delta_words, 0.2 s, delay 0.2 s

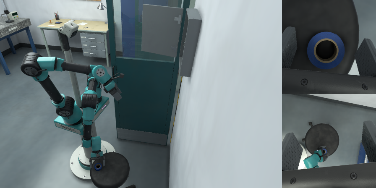R -129 701 950, 59 79 -17, 12 -30 -95, 94. L -323 1353 868, 12 75 -65, -98 0 -18, 92. Camera 1956, 1 59 81, 100 -2 0

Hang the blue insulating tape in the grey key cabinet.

L right 1 down 17 tipaway 0 close 43
